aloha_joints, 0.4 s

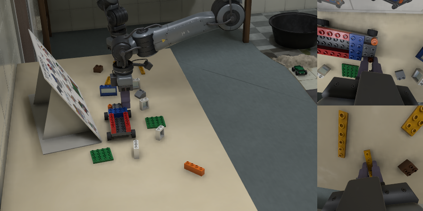R joints -14 56 -93 101 22 -42 6, -67 -284 12, 0 0 -100, 94 -33 0, 15. L joints -5 5 -50 86 0 -79 3, 255 -17 53, 0 0 -100, -74 -68 0, 14. Torso joints 698. Base. Camera 1465 940 925, -72 -49 -50, -55 84 -3
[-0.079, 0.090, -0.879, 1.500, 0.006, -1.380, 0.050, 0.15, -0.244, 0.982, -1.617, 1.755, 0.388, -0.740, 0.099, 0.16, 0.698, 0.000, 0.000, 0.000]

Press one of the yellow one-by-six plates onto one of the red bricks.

[-0.079, 0.090, -0.878, 1.503, 0.006, -1.383, 0.050, 0.00, -0.244, 0.982, -1.617, 1.755, 0.388, -0.741, 0.098, 0.00, 0.698, 0.000, 0.000, 0.000]
